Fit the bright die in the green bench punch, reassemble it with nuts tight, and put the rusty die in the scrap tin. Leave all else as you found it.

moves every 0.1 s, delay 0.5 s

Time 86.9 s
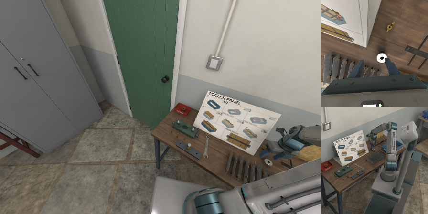C542 R661662314499600500598501479064e608548267

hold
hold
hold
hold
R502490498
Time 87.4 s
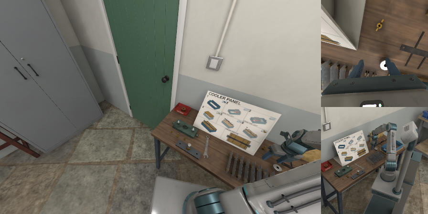C542 R665666312500600500596500473064e612552268

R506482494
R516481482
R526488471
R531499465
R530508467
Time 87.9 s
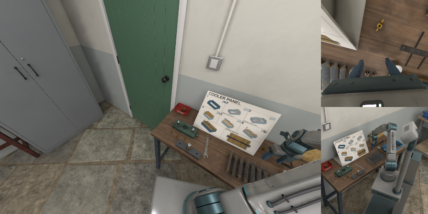C542 R665666312500600500596500473064e612552268

R520516477
R510518488e511512493
R502512497
hold
hold
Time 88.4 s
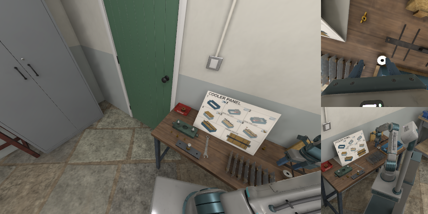C542 R676660300500600500596500473064e613552262

R500500500
hold
R500505500
R499512500
R499517500
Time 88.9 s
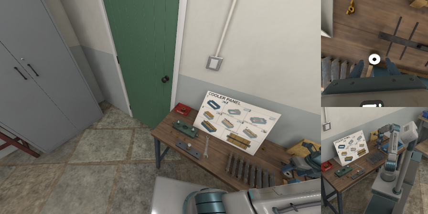C542 R680666296500600500596500473064e617557259

R499514500
R500510500
R500507500
R500504500
hold
hold
